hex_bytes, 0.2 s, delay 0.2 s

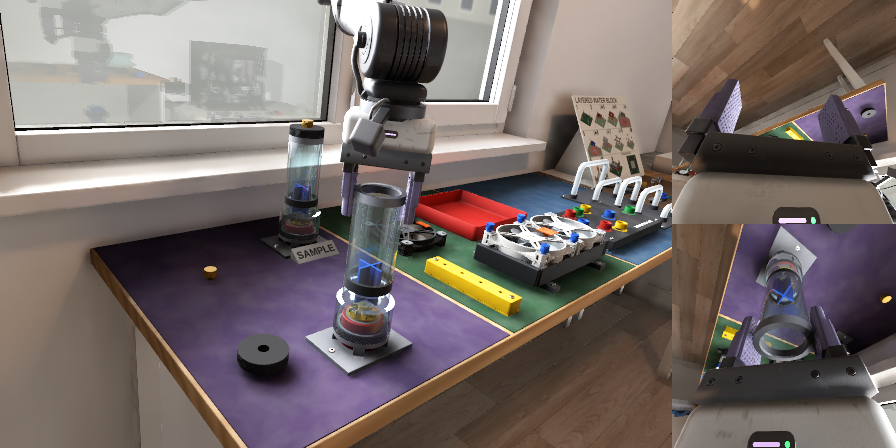R 67 173 525, 0 100 1, -99 0 12, 58. L 364 77 195, 0 100 0, -100 0 10, 94. Base. Camera 360, 4 36 93, 99 -10 0

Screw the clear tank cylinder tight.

7F68058028037FDAE3729800800800800800800000800800800
